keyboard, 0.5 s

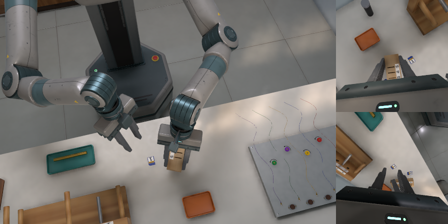R -127 840 292, 21 96 -20, 56 5 83, 42. L 11 911 238, -10 94 -33, -98 -4 18, 49. Camera 974, -1 90 43, 100 1 0

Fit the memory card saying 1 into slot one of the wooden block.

R> d24 f17 s8 i7 e17 j2 L> d44 r32 w10 i6 q28 j2 x10
